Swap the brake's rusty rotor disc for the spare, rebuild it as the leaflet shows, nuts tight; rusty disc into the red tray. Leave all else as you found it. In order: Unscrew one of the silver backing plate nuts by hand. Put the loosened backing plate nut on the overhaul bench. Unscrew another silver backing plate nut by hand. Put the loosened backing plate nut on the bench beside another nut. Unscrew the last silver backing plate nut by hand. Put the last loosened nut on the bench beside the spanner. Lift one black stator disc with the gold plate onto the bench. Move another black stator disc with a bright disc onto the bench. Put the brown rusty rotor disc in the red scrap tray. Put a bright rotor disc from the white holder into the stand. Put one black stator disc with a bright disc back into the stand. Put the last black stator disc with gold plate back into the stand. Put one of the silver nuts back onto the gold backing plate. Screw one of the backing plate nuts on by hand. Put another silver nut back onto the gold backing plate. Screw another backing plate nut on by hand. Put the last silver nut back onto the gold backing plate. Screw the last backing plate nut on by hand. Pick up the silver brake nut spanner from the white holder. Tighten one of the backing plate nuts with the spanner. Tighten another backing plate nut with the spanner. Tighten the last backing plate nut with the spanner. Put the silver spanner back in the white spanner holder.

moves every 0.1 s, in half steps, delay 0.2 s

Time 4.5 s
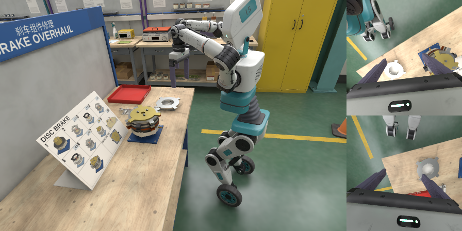C533 R510615596500600500445500416128e578565624 L504612511500600500446500416128e552564456

hold
R500496500 L500496500
R500484500e500484500 L500484500e500484500
R500470500e500468500 L500470500e500468500
R500456500e500458500 L500458500e500458500
R500448500e500458496 L500448500e501454503
R500450500e500458496 L500448500e501454503
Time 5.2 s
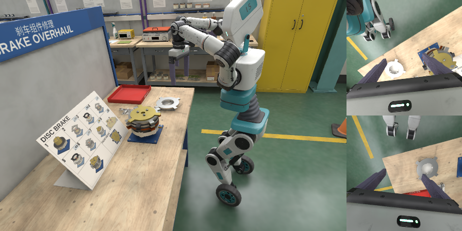C533 R510610596500600500445500416128e578562624 L504607511500600500446500416128e552560456

R500456500e501460498 L500456500e500458500
R500462500e500460500 L500462500e500460500
R500462500e499460502 L500462500e500462500
R500460500e500460500 L500460500e500460500
R500460500e500460500 L500460500e500460500
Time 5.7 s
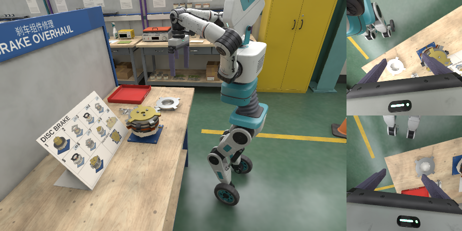C533 R510598596500600500445500416128e578550623 L504594511500600500446500416128e552549457

R500462500e500460500 L500462500e500460500
R500464500e499460502 L500464500e498462499
R500470500e501460505 L500470500e498464496
R500484500e500472507 L500484500e499476495
L500496500
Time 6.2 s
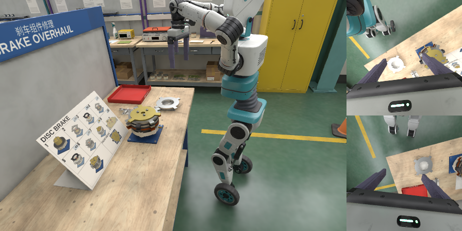C533 R510587596500600500445500416128e578539623 L504584511500600500446500416128e552538456

hold
hold
hold
hold
Re495506504
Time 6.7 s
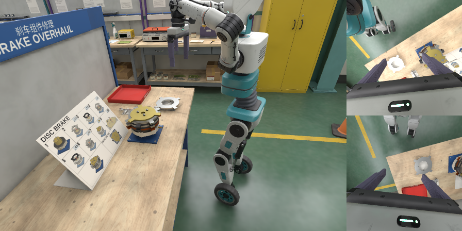C533 R510586596500600500445500416128e578536624 L504583511500600500446500416128e552535456

Re489514512
R500500500e485522517
Re483524518
Re482526515
Re483526513
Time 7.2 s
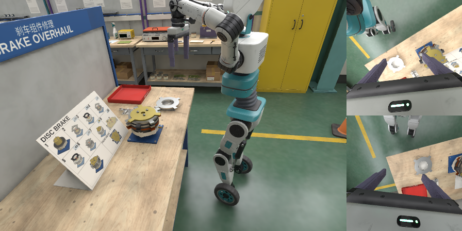C533 R510586596500600500445500416128e575540627 L504582511500600500446500416128e552535456

hold
hold
hold
B500500501
B500500504
B500500511
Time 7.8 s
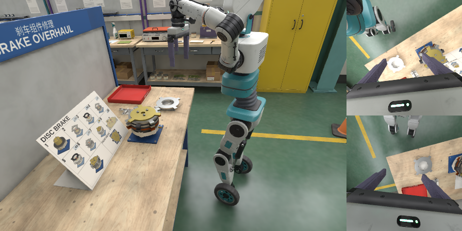C533 R511586596500600500445500416128e573543629 L504583511500600500446500416128e552535456

B500500518
B500500525
L501500498 B500500531
B500500538
R499500497 B500500544
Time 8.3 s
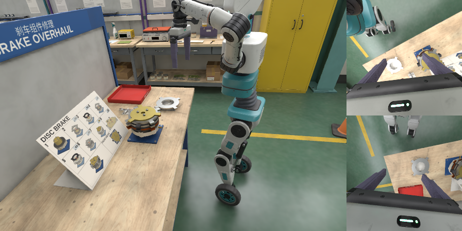C533 R508586588500600500452500412128e568543626 L508582503500600500452500412128e560535451

B500500550
B500500555
L501500498 B500500561
B500500565
B500500569
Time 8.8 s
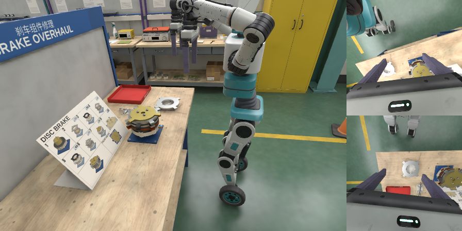C533 R503586569500600500468500405128e557543618 L518583485500600500468500405128e576535445

B500500573
B500500577
B500500579
B500500581
B500500582
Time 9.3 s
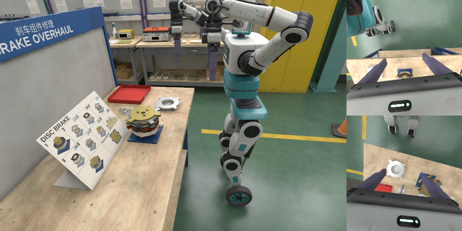C533 R503586539500600500495500400128e543543601 L541583462500600500495500400128e606535439

B500500584
B500500584
R501500498 B500500584
B500500583
B500500582
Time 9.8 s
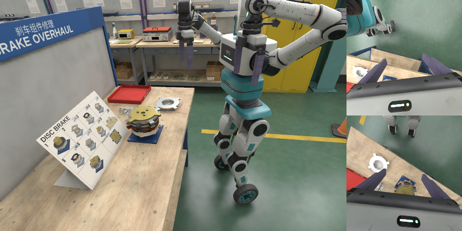C533 R514586505500600500526500403128e531543577 L573583444499600500526500404128e643535442

B500500581
B500500578
B500500575
B500500571
B500500568
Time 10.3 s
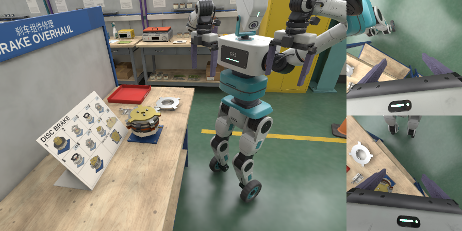C533 R533586478500600500554500416128e529543551 L608583438499600500554500416128e675535457

B500500563
B500500558
R497498501 B500500553
B500500548
B500500541
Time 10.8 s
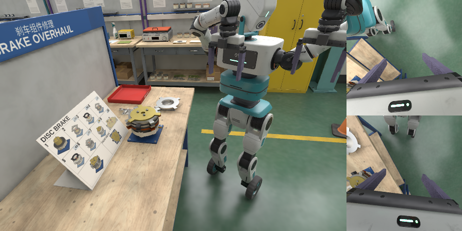C533 R554586461500600500573500431128e532543530 L637583440499600500573500432128e698535476

B500500535
L498500499 B500500529
B500500522
B500500515
R497502501 L498500499 B500500508
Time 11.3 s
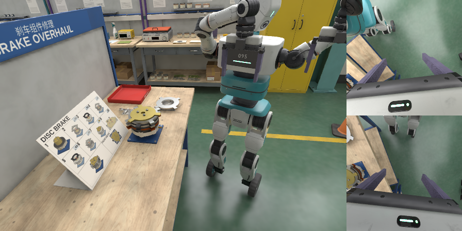C533 R568586453500600500582500443128e537543517 L653583445500600500582500443128e709535491

B502500500
B511500487
R498500499 B524499471
L493500496 B536499456
B546498445
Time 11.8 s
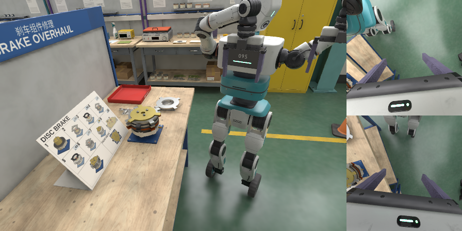C533 R566586452499600500581500442128e536543516 L650582442499600499581500442128e708535489

R496502500 L495500497 B553497436
B557496431
B558496430
B555497433
B549497440
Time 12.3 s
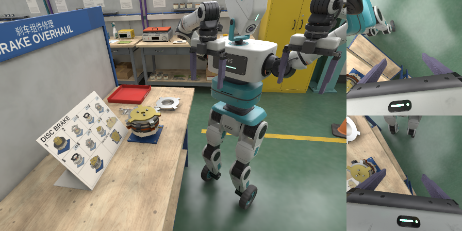C533 R525586445500600500566500425128e513543514 L605582415500600500566500425128e675534451

B540498451
B530499464
L505500503 B517499479
hold
R506496501 L508498502
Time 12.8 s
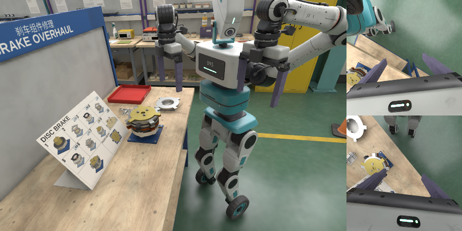C533 R491586446500600500551500414128e490543517 L564582402500600500551500414128e637534421

hold
R501500498
hold
hold
hold
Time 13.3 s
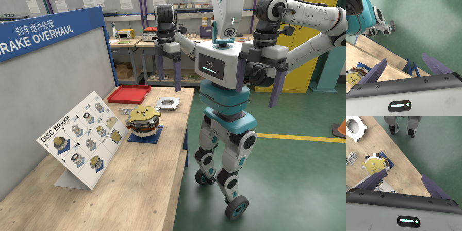C533 R491586446500600500550500414128e490543517 L564582402500600500551500414128e635535420

hold
hold
R495502504500516500497 L500510496500500500497
R491506508500536500489 L502520492500500500494
R481510512500562500500 L503524490
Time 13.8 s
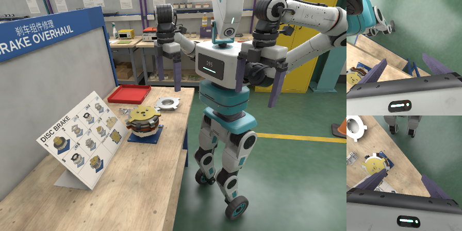C533 R491586446500600500549500413128e490543517 L564583402500600500551500414128e635535420

R477512516500584500481 L504524489500500500494
R475514520500596500500 L505534487
R472516521500602500492 L507546481500500500493
R472516521498604499500e487486530 L508552479
R473516519498604499491e490484529 L506552478500500500493
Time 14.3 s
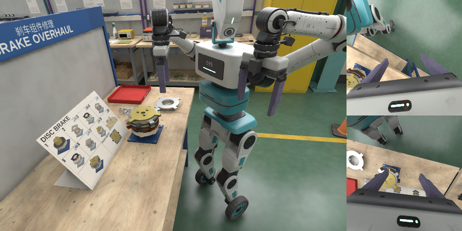C533 R485589450500600500481500402102e486542522 L565591399500600500551500414109e637538417

R472514521500604500500e491486527 L509552477
R472514521500604500492e492488525 L507554476498500499493
R472516521500604500500e495488525 L507556476
R472516521500604500492e498488524 L507556476500500500493
R472516521500604500500e499486522 L509556477
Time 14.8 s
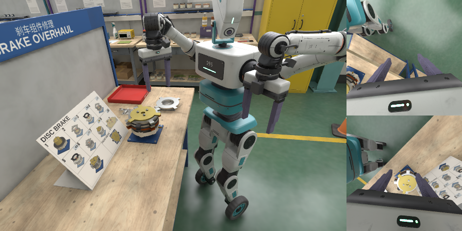C533 R477594457500600500404500471084e483538531 L567607392500600500551500414095e639547412

R472514521500604500491e501486522 L509554477500500500493
R472516521500604500500e502486520 L509554477
R472516521500604500492e505486519 L507554476498500499493
R474516522500604500500e506486517 L507554476
R472514521500604500492e508486514 L510556476500500500493
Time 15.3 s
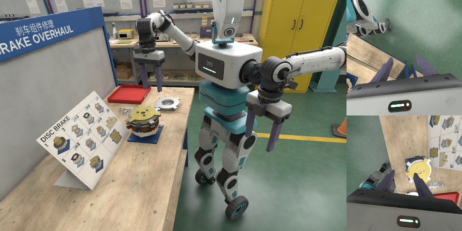C533 R470599462500600500422500563059e483534536 L569622385500600500550500414074e641553409

R472514521500604500500e505490512 L510556476
R472516521500604500491e494498515 L507554476497500501493
R471516522500604500500e483508518 L507554476
R471516522500604500492e481510517 L508554479500500500493
R472516521500604500500e479512516 L509556477
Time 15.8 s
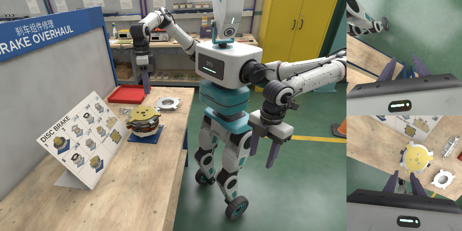C533 R463602468500600500500500600042e483532540 L571636380500600500550500414060e641556407

R473516519502600501494e483510513 L508554475498500499494
R477518516502590501500e484510512 L507552476
R479524516500580500496 L507550481500500500494
R483548513500568500500 L508550479
R487574511500554500500 L507548481
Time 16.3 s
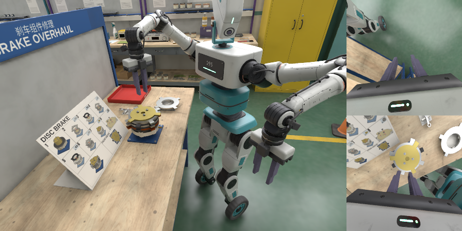C533 R456607473500600500579500562024e478535544 L573651373501600500550500414041e639560403

R492598507500532500500 L505536484
R496604502 L502524489498500499495
R499584502 L503518490
R500554500 L504518493
R500526500500500500500
